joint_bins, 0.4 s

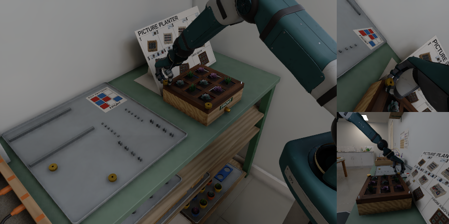R joints 74 57 77 7 -15, 262 -670 103, -14 -8 -99, 47 -88 0, 18, tips 13 30 124, 24 63 125, 6 63 125. Torso joints 701. Base. Camera 502 236 730, -20 -74 -65, -96 27 -1

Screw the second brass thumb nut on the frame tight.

131 128 127 132 176 6 129 129 128 128 128 128 128 128 128 128 128 128 128
